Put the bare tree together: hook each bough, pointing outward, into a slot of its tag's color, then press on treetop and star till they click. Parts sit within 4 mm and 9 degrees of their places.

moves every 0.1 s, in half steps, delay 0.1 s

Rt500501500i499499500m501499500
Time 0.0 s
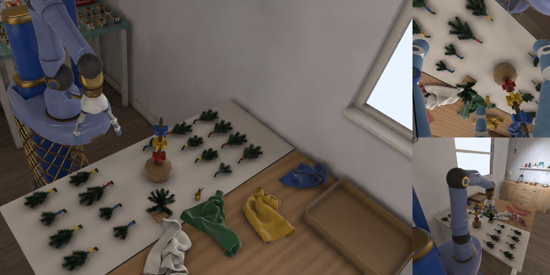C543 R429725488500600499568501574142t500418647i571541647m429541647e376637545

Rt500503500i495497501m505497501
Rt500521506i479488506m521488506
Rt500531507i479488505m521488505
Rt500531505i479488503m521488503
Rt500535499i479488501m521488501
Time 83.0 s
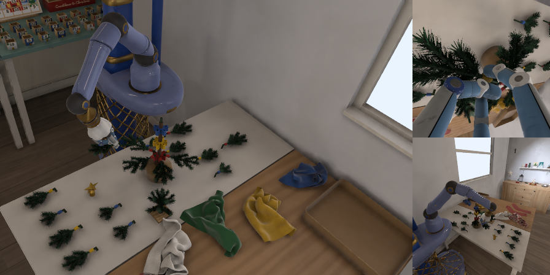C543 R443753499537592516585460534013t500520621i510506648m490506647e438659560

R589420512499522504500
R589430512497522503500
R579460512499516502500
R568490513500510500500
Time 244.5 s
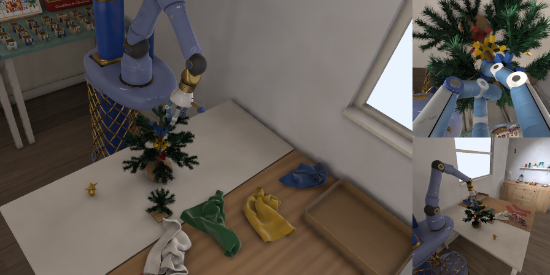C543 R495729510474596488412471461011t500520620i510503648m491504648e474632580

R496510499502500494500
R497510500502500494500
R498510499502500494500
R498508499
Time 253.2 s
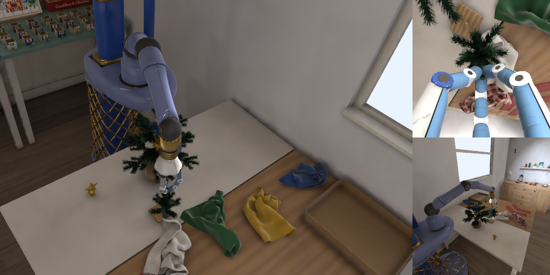C543 R498750446503598479565482426002t500493646i509505646m492504646e469668533

R548390511t500513493m518492488
R547382531503500497500
R543384546507500498500
R541390557510500500500
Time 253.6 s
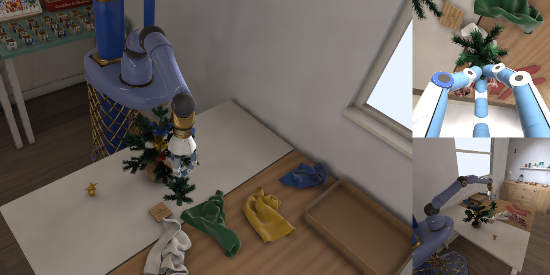C543 R507729450505597477564479426002t500493646i509505646m492504646e471662538

R542392566513500500500
R542396571514498501500
R540400577514498501500
R538406583513498503500
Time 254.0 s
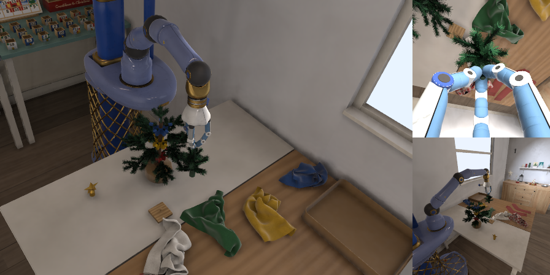C543 R517704466505599485564486425002t500493646i509505646m492504646e475653546

R535412589515498504500
R525424589515496507500
R509436580515496507500
R481456564513498506500
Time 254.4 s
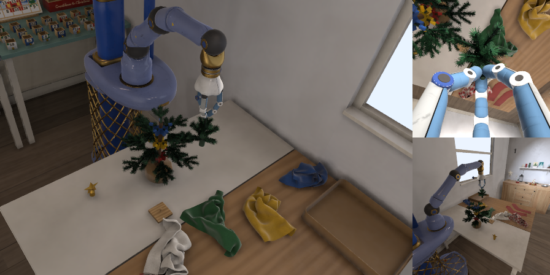C543 R522689482502600493566493425002t500493646i509505646m492504646e478649551

R456474544512500505500
R446490531
R454498521e461470525
R471500513503500503500e474486512
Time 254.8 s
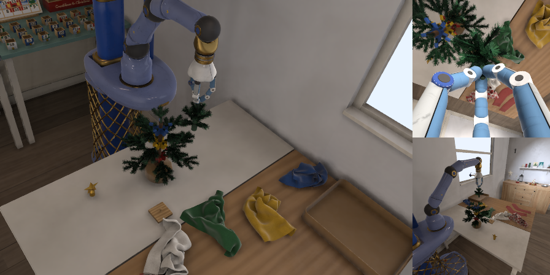C543 R514684491500600499566499425002t500493646i509505646m492504646e473642558

R489500504
Ri480490487m518493489
hold
R495498503
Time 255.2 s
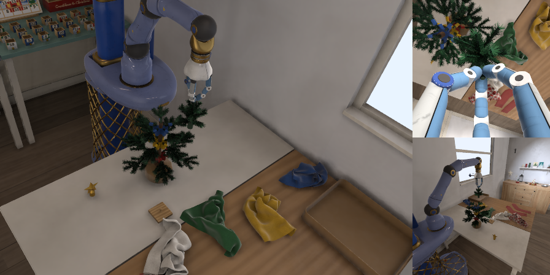C543 R512684493499600500566500425002t500493646i509505646m492505646e470640560

R475498511
R454498521
R432498535
R420500540
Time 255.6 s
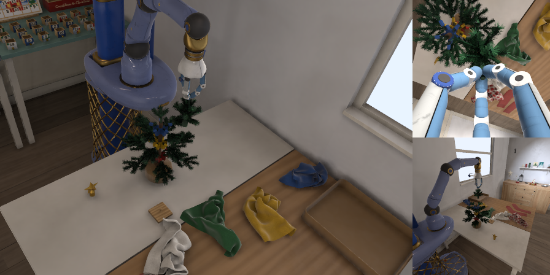C543 R505684496499600500566500425002t500493646i509505646m492505646e466636564

R417500541
R420502537
R439508527
R462514518
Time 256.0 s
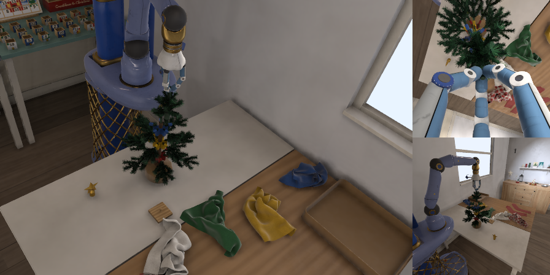C543 R488685504499600499566500425002t500493646i509505646m492505646e457629578

R484514507
R495510503
R498508499
R500508500
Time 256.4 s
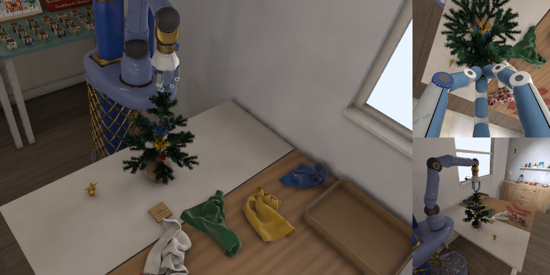C543 R484688506499600500566501425002t500493646i509505646m492505646e455627581

R500508500
R500506500
hold
hold
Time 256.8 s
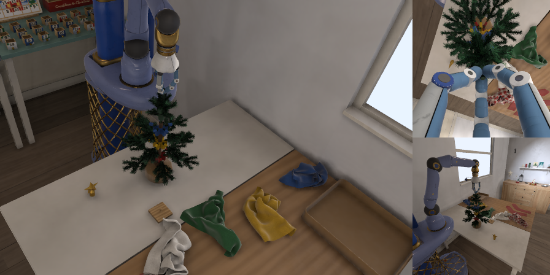C543 R484690506499600500566501425002t500493646i509505646m492505646e455627581

hold
R497508500
R494516501t501518489i473485478m526488481
R494518501t501521486i470484474m529486477
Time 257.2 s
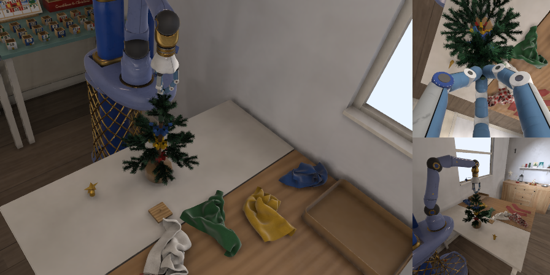C543 R484691506499600500566501425002t500493646i509505646m493505646e455627581

R494516501t501521486i469484473m529486476
R497514500t501521486
R500512500t501521486
R500512500
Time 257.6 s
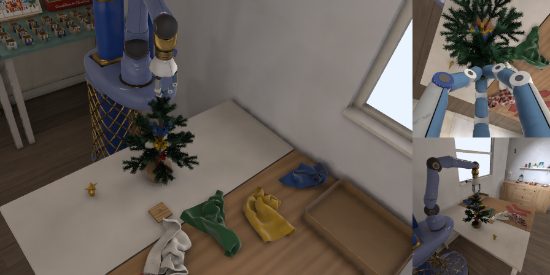C543 R483694506499600500566501425001t500493645i509505646m493504646e455627581

R500516497
R500518497
R500520497t500522485i471484477m528484476
R501520498
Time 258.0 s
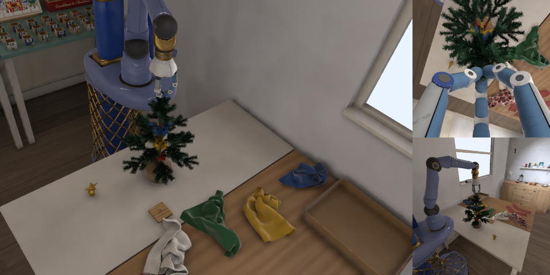C543 R483694506499600499567500425000t500494645i509505645m493504645e455627582

hold
hold
R500510497
R500502497
R500498497
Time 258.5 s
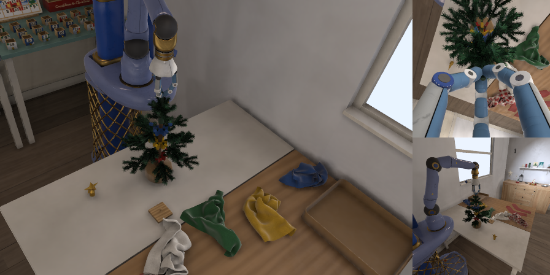C543 R483694506499600500567500425000t500494645i509505645m493504645e455627582

R500496497
hold
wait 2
R500500500t500512493i484491490m515491490
Rt500500499i499500500m501500500
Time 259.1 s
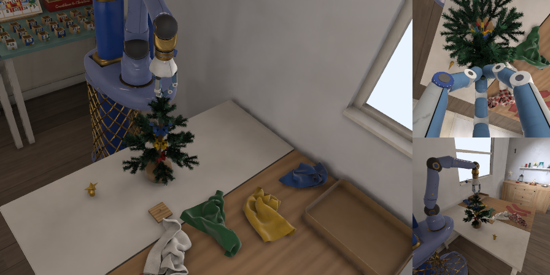C543 R483694506499600500566501425001t500493645i509505646m493504645e455627581

Rt500499500i501500500m499500500
Rt500499500i501501500m499501500
Rt500499499i501501499m499501499
Rt500499499i501501499m498501499
Rt500491500i507505500m493504500
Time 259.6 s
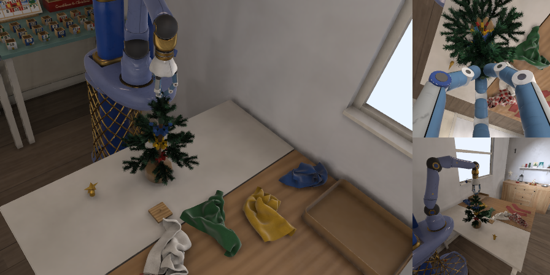C543 R483694506499600500566501425007t500490646i512506646m491505645e455627581

Rt500490501i508506500m493504501
Ri505504501m494504501
Rt500497501i500501501
R500488500t500495500i503502500m494504500
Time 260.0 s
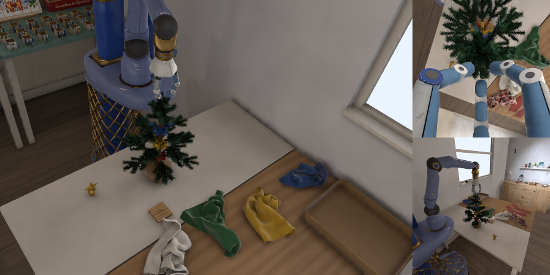C543 R483694506499600500566501425024t500480646i519511646m484509646e455627581

R500466500t500490500i507504500m491505500
R495454493
R484460484t500495500
R465488471499500502500
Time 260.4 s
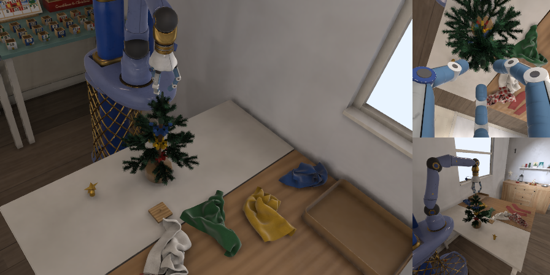C543 R482687505499600500566501425041t500471646i524514647m476514646e455627581

R444524458
R429558451496500502500
R421582451495498503500
R420596455
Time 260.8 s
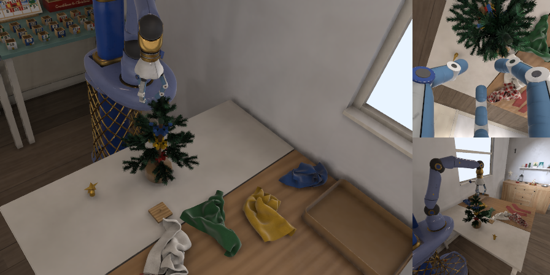C543 R468696495497600498567500426043t500471646i526515647m475514646e453629575

R424602458497498503500
R422606459
R424608460496500502500
R426608464
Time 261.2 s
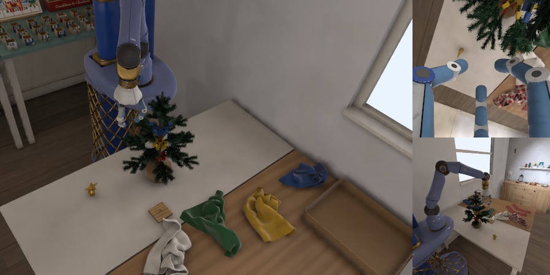C543 R451719486496600497568500426043t500471646i526515647m475514646e450633566

R427608466
R427610466500498500500
R428612464501498498500
R430612465500500497500
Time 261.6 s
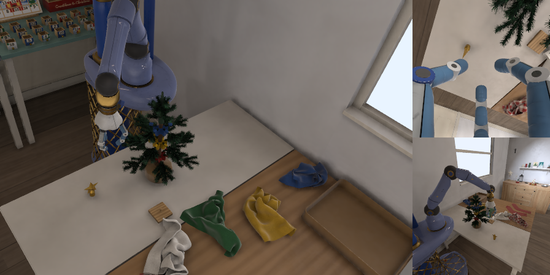C543 R436741479497600498568501427043t500471646i526515647m475514646e444642552

R433614468500500497500
R439614473500500497500
R448616475501500498500
R463602482
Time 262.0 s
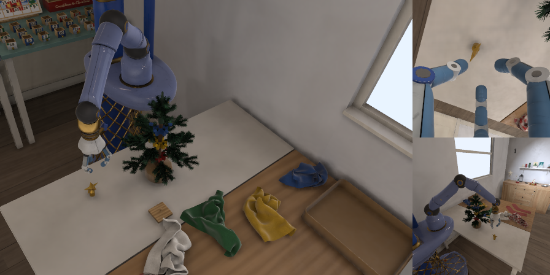C543 R423766473499600500568501427043t500471646i526515647m475514646e436657538

R482578490
R497546497
R502520501
hold
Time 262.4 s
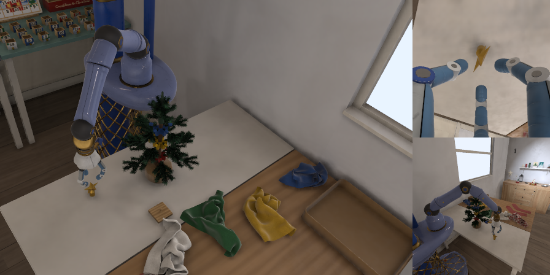C543 R421777471499600500568501427043t500471646i526515647m475514646e434664534

hold
R500518500
R498538499
R498552499
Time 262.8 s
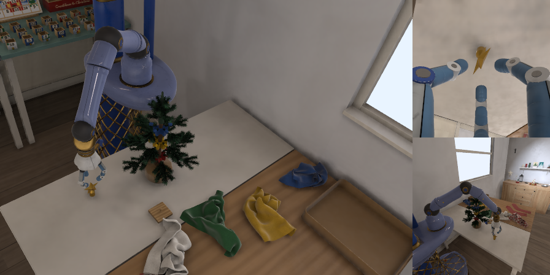C543 R421780471499600500568501427043t500471646i526515647m475514646e434665533

R499556502
R500558500
R500558500
R500550500
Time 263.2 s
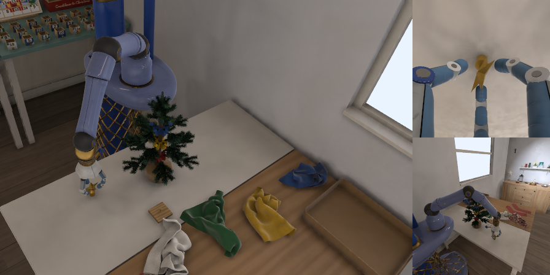C543 R421792471499600500568501427043t500471646i526515647m475514646e433672529

R500542500
R500524500
hold
hold
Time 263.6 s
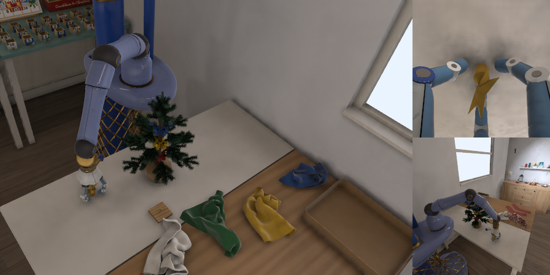C543 R421799471499600500568501427043t500471646i526515647m475514646e433678527

hold
Rt500502500i497499500m502499500
Rt500505500i496498500m503498500
Ri496498500m503498500
Rt500505500i496497500m503498500
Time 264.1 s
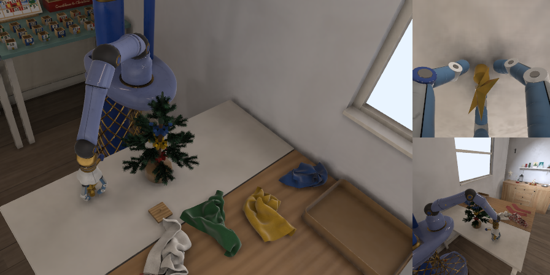C543 R421799471499600500568500427036t500475646i522513647m477513646e433678527

Rt500505500i496497500m503498500
Rt500505500i496497500m503498500
Rt500505500i495498500m503498500
Rt500505500i495498500m504498500
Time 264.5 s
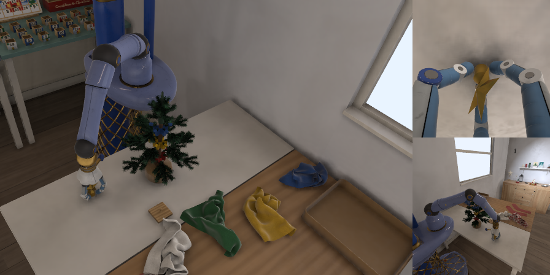C543 R421799471499600500568500427027t500480646i518510647m480511646e433678527

Rt500505500i495498500
Rt500505500i495497500m504498500
Rt500499500i499499500
Ri500499499m501499500
Rt500506497i493495496m505497497
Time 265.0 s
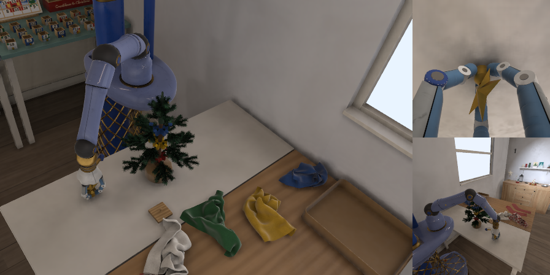C543 R421799471499600500568500427019t500484647i514509648m484509647e433678527

Rt500512495i486492493m511494494
hold
Rt500509496
hold
